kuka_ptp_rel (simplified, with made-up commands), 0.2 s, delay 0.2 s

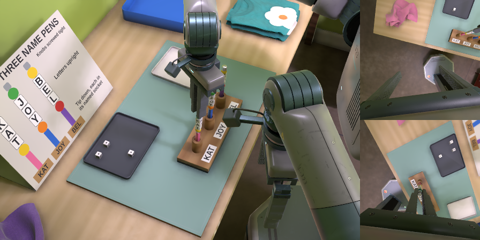R joints 102 19 -88 112 -78 91 -121, 493 -11 199, 0 0 -100, 56 -83 0, 14. L joints 132 62 -94 133 127 -101 73, 363 300 332, 0 0 -100, 0 -100 0, 128. Torso joints 625. Base. Camera 513 771 1098, 2 -64 -77, -100 -3 0

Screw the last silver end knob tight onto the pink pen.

R: PTP_REL {A1 1.64, A2 -0.05, A3 -1.87, A4 -0.01, A5 1.02, A6 -1.75, A7 23.93}
R: GRIP(10.5)
L: PTP_REL {A1 0.06, A2 -0.05, A3 0.03, A4 -0.10, A5 0.08, A6 -0.07, A7 -0.01}
SET_torso({t1 -0.8})
